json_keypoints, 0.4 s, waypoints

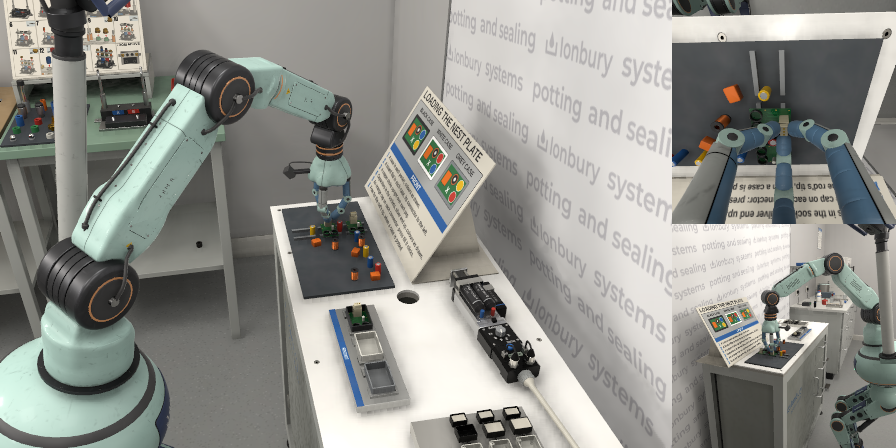R 426 364 48, -1 0 -100, 52 85 0, 8, tips 0 -13 147, 12 7 147, -8 4 147. Base. Camera 185 -920 845, 17 83 -53, 98 -20 0
{"arm": {"points": [426.5, 364.2, 168.5, 418.6, 352.3, 48.5, 433.1, 376.1, 48.4], "thumb": [0.0, -13.3, 146.8], "index": [11.5, 6.6, 147.1], "middle": [-8.1, 4.5, 147.4]}, "base": [0.0, 0.0, 0.000]}

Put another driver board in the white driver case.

{"arm": {"points": [426.2, 359.8, 191.6, 420.4, 351.1, 71.6, 430.7, 368.2, 71.5], "thumb": [0.0, -7.9, 145.2], "index": [3.5, 1.8, 144.3], "middle": [-4.8, 2.9, 144.5]}, "base": [-0.1, 0.2, 0.000]}
